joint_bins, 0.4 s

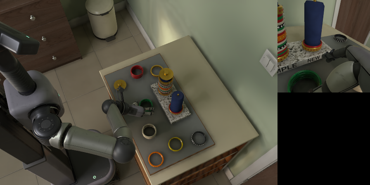R joints 84 42 56 126 9 87 -6, 475 -86 877, 57 35 -74, 59 -81 7, 81, tips 12 -8 104, 20 85 106, 5 86 105, -8 34 56. Torso joints 802. Base. Camera 272 -633 2117, 15 45 -88, 92 -39 -5

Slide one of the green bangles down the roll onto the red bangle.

125 122 128 123 128 129 130 255 128 128 128 128 128 128 128 128 128 128 128 128 128 128 128 128
